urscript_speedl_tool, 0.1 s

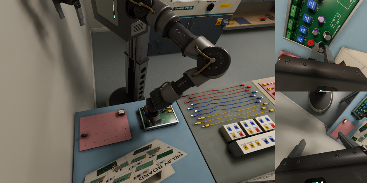R -285 299 625, 0 100 0, 88 0 -47, 110. L 110 752 338, 0 100 0, 48 0 -88, 20. Camera 813, 4 80 60, 100 -5 0

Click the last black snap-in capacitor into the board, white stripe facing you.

speedl(in_tool([0.000, 0.000, 0.000, 0.00, 0.00, 0.00]), a=5) # right
rq_move(0) # right
speedl(in_tool([-0.003, -0.003, 0.001, 0.01, -0.22, -0.04]), a=5) # left
rq_move(255) # left
